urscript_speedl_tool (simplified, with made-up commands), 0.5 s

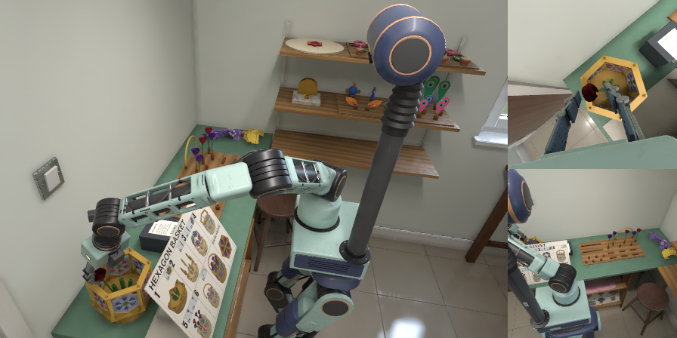R -378 758 600, -34 91 23, 56 0 83, 56. Base. Camera 970, 3 55 83, 100 -6 0

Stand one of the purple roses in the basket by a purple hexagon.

speedl(in_tool([0.069, 0.203, -0.027, 0.03, -0.08, -0.08]), a=5)
rq_move(152)
set_base([0.000, 0.000, 0.000])
